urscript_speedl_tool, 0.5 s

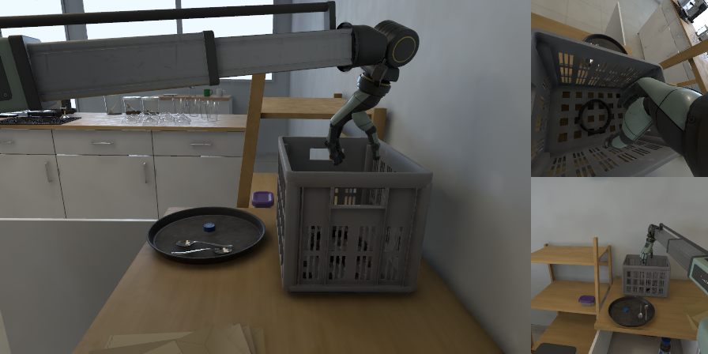R 195 180 739, 26 96 -9, -79 27 55, 72, tips 15 3 125, 21 91 126, 4 90 125, -13 90 122. Camera 422, 0 30 96, 100 -1 0

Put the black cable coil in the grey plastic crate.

speedl(in_tool([-0.009, -0.034, -0.124, 0.00, 0.00, 0.00]), a=5)
rq_move(63)
set_thumb([0.000, 0.000, 0.000])
set_index([0.000, 0.000, 0.000])
set_middle([0.000, 0.000, 0.000])
set_ring([0.000, 0.000, 0.000])
